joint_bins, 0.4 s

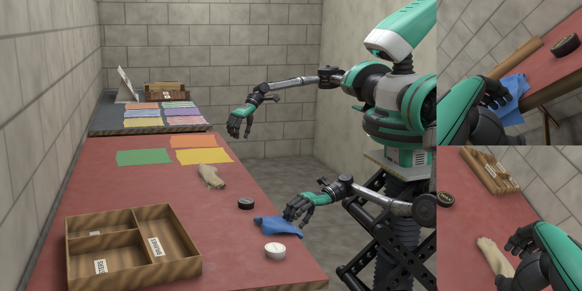R joints 66 90 -67 105 112 -41 -33, 490 -367 186, 15 10 -98, 80 57 18, 40, tips 15 19 124, 21 74 125, 4 75 125, -12 75 121, -28 77 109. L joints 15 26 -71 111 -55 -86 89, 397 54 -2, 55 15 -82, -79 -20 -58, 58, tips 15 -11 125, 21 -84 125, 4 -83 125, -13 -84 122, -27 -85 109. Torso joints 279. Base. Camera 868 1315 641, -16 -95 -28, -99 16 0

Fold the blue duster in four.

128 128 128 128 128 128 128 108 128 128 128 128 128 128 128 128 128 128 128 128 128 128 128 128 117 133 121 127 117 127 165 128 128 128 128 129 128 128 128 128 128 128 128 128 127 128 128 128 128 128
